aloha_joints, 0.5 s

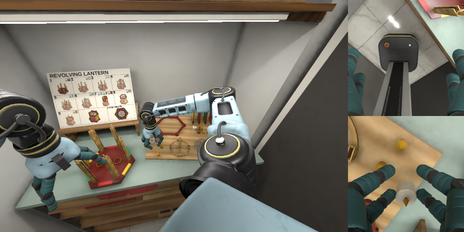R joints 65 81 -82 107 -99 75 147, 413 -398 872, 0 0 -100, 50 86 0, 26, tips 19 -21 131, 19 21 131, -19 22 131, -19 -22 131. L joints 100 2 -82 84 -81 99 -6, 404 -80 1084, 0 0 -100, 0 -100 0, 112, tips 19 66 131, 19 -66 131, -19 -66 131, -19 66 131. Torso joints 716. Base. Head -60 39. Camera 96 -77 1427, 39 -67 -63, -86 -50 0
[1.739, 0.030, -1.436, 1.466, -1.416, 1.726, -0.112, 1.00, 0.019, 0.066, 0.131, 0.019, -0.066, 0.131, -0.019, -0.066, 0.131, -0.019, 0.066, 0.131, 1.128, 1.408, -1.430, 1.861, -1.735, 1.307, 2.567, 0.23, 0.019, -0.021, 0.131, 0.019, 0.021, 0.131, -0.019, 0.022, 0.131, -0.019, -0.022, 0.131, 0.716, 0.000, 0.000, 0.000, -1.044, 0.684]

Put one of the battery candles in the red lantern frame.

[1.738, 0.031, -1.437, 1.467, -1.417, 1.725, -0.111, 1.00, 0.019, 0.066, 0.131, 0.019, -0.066, 0.131, -0.019, -0.066, 0.131, -0.019, 0.066, 0.131, 1.367, 1.244, -1.357, 1.830, -1.634, 1.604, 2.358, 0.23, 0.019, -0.021, 0.131, 0.019, 0.021, 0.131, -0.019, 0.020, 0.131, -0.019, -0.020, 0.131, 0.717, 0.000, 0.000, 0.000, -1.041, 0.685]
